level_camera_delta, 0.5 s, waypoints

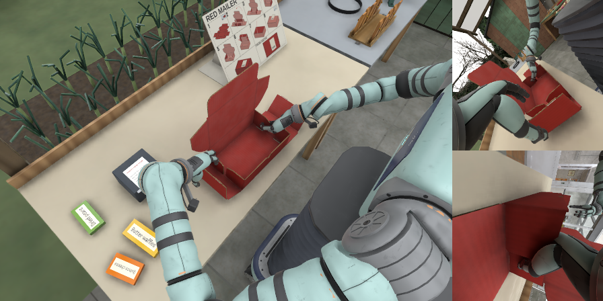R 163 793 621, -57 64 52, -68 -1 -74, 0, tips 13 33 104, 18 42 105, 4 43 105. L -37 668 356, 12 98 17, -57 21 -79, 65, tips 13 0 104, 18 -79 105, 4 -78 106. Base. Camera 829, 2 84 54, 100 -3 0

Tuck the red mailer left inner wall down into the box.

R501505501501500501501t507526487i498481490m500495497 L476538474532491479501t500500500i500500500m500500500 B500500500
